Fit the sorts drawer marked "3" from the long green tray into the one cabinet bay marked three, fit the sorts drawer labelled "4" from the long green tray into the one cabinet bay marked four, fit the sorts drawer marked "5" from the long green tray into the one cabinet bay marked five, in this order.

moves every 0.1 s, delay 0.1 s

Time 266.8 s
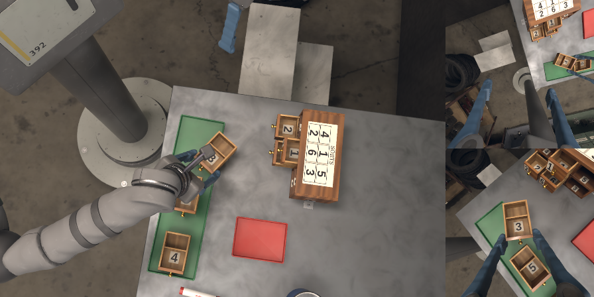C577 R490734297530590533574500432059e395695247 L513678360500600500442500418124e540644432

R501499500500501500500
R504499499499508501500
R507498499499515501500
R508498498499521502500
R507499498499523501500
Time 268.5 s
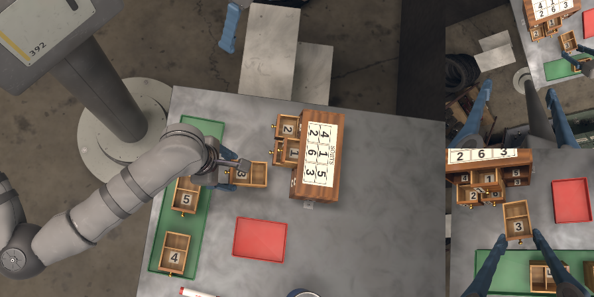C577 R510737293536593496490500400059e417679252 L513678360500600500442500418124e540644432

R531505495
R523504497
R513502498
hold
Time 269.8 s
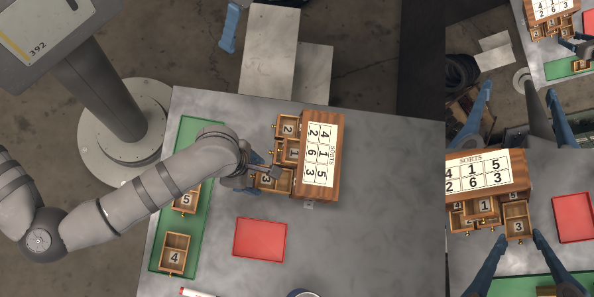C577 R522739291536593495486500401059e424678257 L513678360500600500442500418124e540644432

R503497500
R503498500500500499500
R504500499500500497500
R505501499499500496500
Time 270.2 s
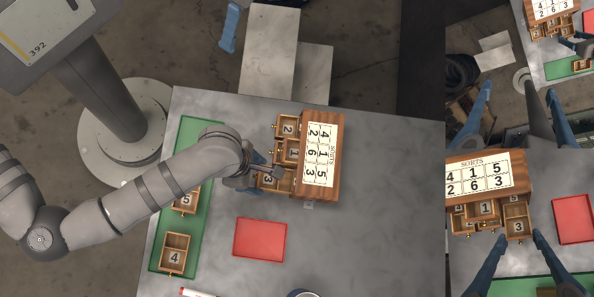C577 R523739291537593495486500401059e424678257 L513678360500600500442500418124e540644432

R505502499499500496500
R505503499499500496500
R504503500
R502502500500500498500
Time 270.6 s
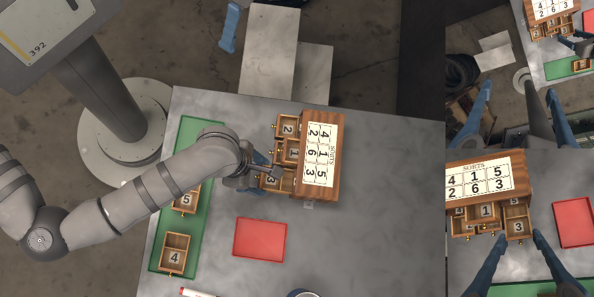C577 R525739291541591494486500401059e424679257 L513678360500600500442500418124e540644432

R501501500
hold
hold
R503503499499500497500
R505506499499500494510e494506497
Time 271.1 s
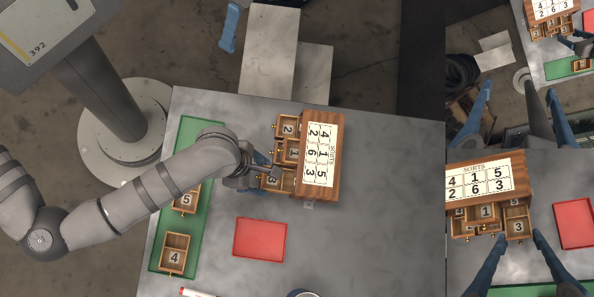C577 R525740291542591494486500401059e423680257 L513678360500600500442500418124e540644432

R504506499499500494500e494505497
hold
hold
hold
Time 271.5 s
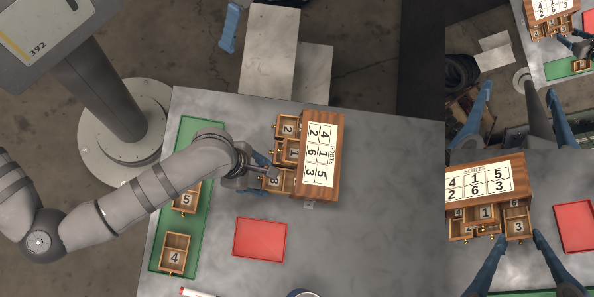C577 R527741290547588493486500401059e421682256 L513678360500600500442500418124e540644432

hold
hold
hold
R498500500
R489502502
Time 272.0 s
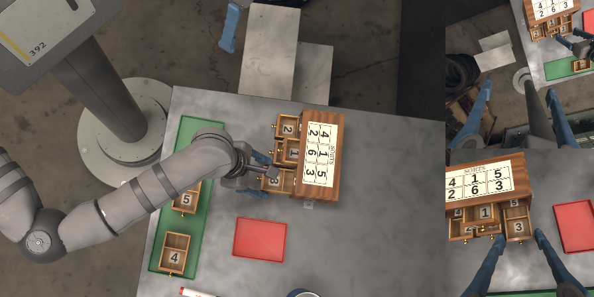C577 R527741290547588493486500401069e421682256 L513678360500600500442500418124e540644432

R481504503
R481504503
R487502501
hold
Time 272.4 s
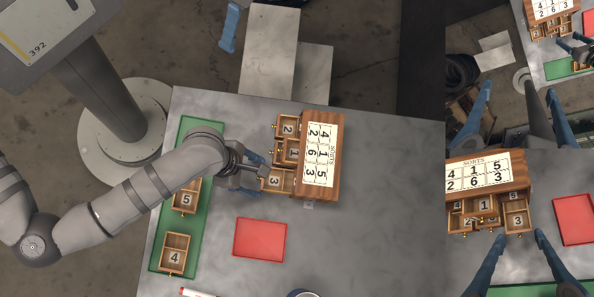C577 R522742291547588493486500401069e418683254 L513678360500600500442500418124e540644432

hold
hold
R500500500500500500460
R500500500500500500460
R500500500500500500460
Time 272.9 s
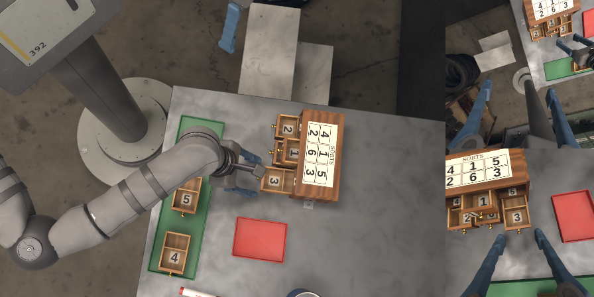C577 R520742291547588493486500401069e417683253 L513678360500600500442500418124e540644432

hold
R500500500500500500463
hold
hold
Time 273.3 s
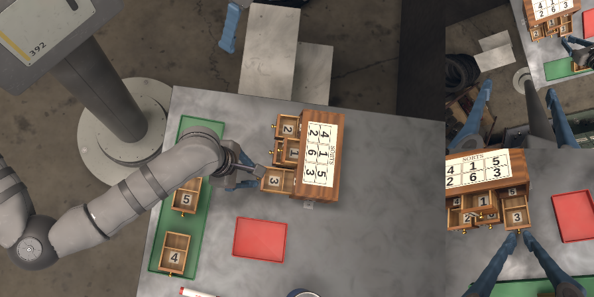C577 R520742291547588493486500401016e417683253 L513678360500600500442500418124e540644432

hold
R501500500
R506500499
R513500499
R523500497
R532500496
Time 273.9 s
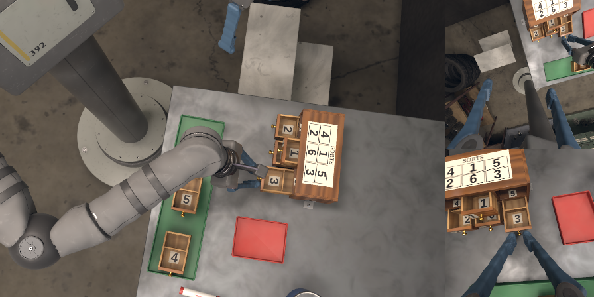C577 R522743291547588493486500401016e419683254 L513678360500600500442500418124e540644432

R540502494
R538500495
R531500495
R523500497
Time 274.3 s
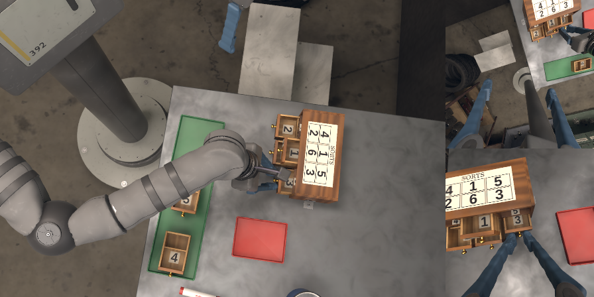C577 R534743289547588494486500401016e426682261 L513678360500600500442500418124e540644432

R515500498
R510499498
R506500499
hold
